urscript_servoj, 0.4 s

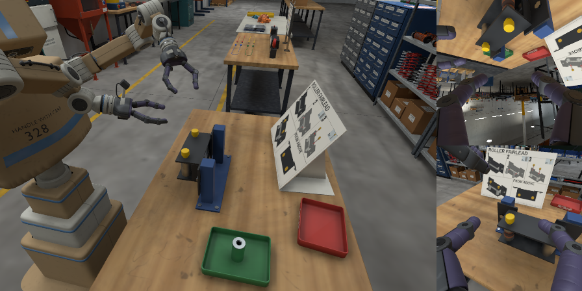R joints 132 -5 -107 110 -60 -45 -87, 491 65 242, 87 41 -28, 43 -90 0, 81, tips 0 -49 146, 0 49 147. L joints 120 34 -77 80 -73 14 11, 547 152 304, 51 -54 -67, 73 69 -1, 61, tips 0 40 146, 0 -38 146. Torso joints 413. Base. Camera 816 -610 627, -16 80 -57, 98 21 3
servoj([2.2961, -0.0810, -1.8622, 1.9245, -1.0534, -0.7790, -1.5195]) # right
rq_move(90) # right
set_thumb([0.000, -0.049, 0.146]) # right
set_index([0.000, 0.049, 0.147]) # right
servoj([2.0922, 0.6003, -1.3377, 1.3942, -1.2707, 0.2383, 0.1857]) # left
rq_move(131) # left
set_thumb([0.000, 0.040, 0.146]) # left
set_index([0.000, -0.038, 0.146]) # left
set_torso([0.413])
set_base([0.000, 0.000, 0.0000])

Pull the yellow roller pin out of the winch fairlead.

servoj([2.2938, -0.0740, -1.8152, 1.9281, -1.1097, -0.7851, -1.5180]) # right
servoj([2.0975, 0.5951, -1.2842, 1.3927, -1.3149, 0.2178, 0.1801]) # left
rq_move(130) # left
set_index([0.000, -0.039, 0.147]) # left
set_torso([0.369])
